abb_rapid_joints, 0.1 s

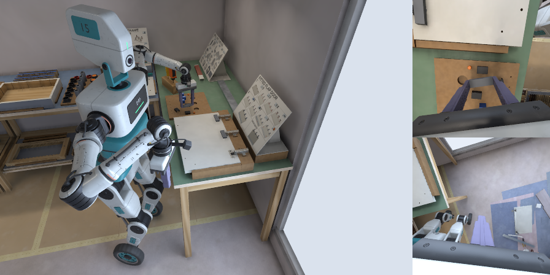R joints 97 68 -68 112 104 -115 47, 378 -340 279, 0 0 -100, 0 -100 0, 0. L joints 84 116 -99 119 -95 76 -51, 224 533 58, 0 0 -100, -81 -58 0, 67. Torso joints 377. Base. Camera 636 -933 1028, -14 76 -64, 98 19 1
T_ROB_R: MoveAbsJ [96.9,68.4,-68.1,111.7,103.6,-115.2,46.8], vmax, fine, tool0;
T_ROB_R: g_MoveTo 0.0;
T_ROB_L: MoveAbsJ [84.1,115.8,-99.5,118.5,-94.9,75.9,-51.3], vmax, fine, tool0;
T_ROB_L: g_MoveTo 67.2;
Set_torso [376.6];
Set_base [0.0,0.0,0.0];

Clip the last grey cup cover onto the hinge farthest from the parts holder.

T_ROB_R: MoveAbsJ [96.7,68.5,-68.1,111.9,103.4,-114.9,46.7], vmax, fine, tool0;
T_ROB_L: MoveAbsJ [86.5,109.8,-99.3,121.2,-95.7,78.6,-36.0], vmax, fine, tool0;
T_ROB_L: g_MoveTo 57.2;
Set_torso [378.5];
Set_base [-0.1,0.0,0.0];
